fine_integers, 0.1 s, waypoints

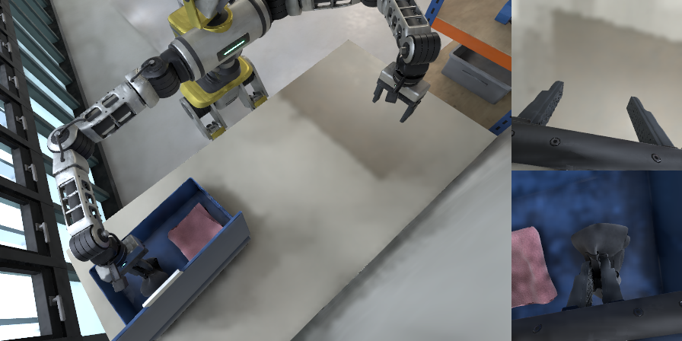R 405 -585 83, 24 3 -97, 12 -99 0, 12. L 530 220 181, -1 0 -100, -100 -1 1, 85. Base. Camera 724 -338 883, -39 19 -90, 63 77 -11
40508,-58483,8284,-31002,-1859,-3805,1195,53009,22040,18135,22246,-22098,-38,8542,0,0,0

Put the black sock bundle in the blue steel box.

40497,-58433,6754,-31012,-2006,-3858,779,52978,22087,18071,22248,-22096,-38,8542,-38,1,1
